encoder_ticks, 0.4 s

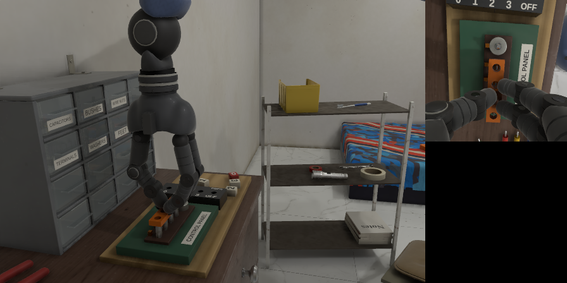R joints 117 11 -118 100 -64 22 2, 742 64 89, 0 1 -100, -100 9 0, 0, tips 0 -11 176, 15 11 178, -15 11 178. Torso joints 556. Base. Camera 555 579 343, 19 -94 -28, -98 -19 -4
3381,2177,710,3183,1325,2300,2076,0,0,-11,176,15,11,178,-15,11,178,556,0,0,2048

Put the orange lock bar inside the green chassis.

3373,2178,708,3184,1328,2290,2077,0,0,-2,172,15,4,175,-15,3,175,556,0,0,2048
